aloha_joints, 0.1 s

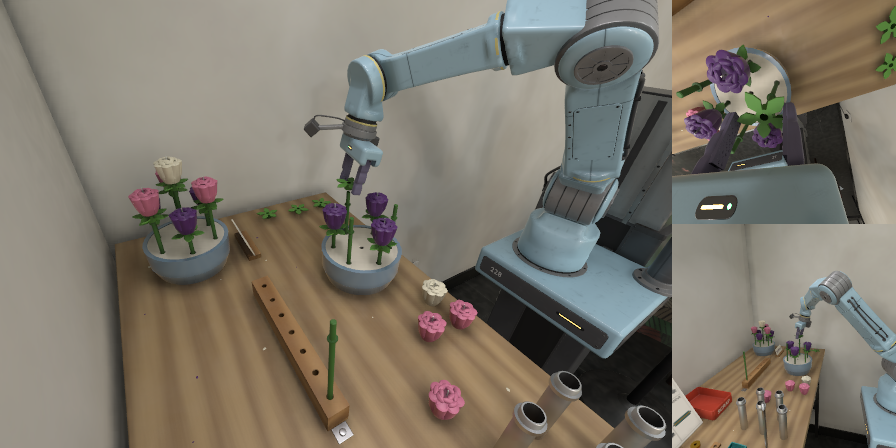R joints -15 39 -70 100 31 74 98, 520 -254 199, 23 -4 -97, -18 -98 0, 51. Torso joints 503. Base. Camera 870 260 482, -45 -71 -54, -85 52 3
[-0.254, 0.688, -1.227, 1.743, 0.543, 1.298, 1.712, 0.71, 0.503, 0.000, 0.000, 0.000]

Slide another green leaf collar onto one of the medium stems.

[-0.246, 0.694, -1.220, 1.748, 0.555, 1.288, 1.705, 0.65, 0.503, 0.000, 0.000, 0.000]
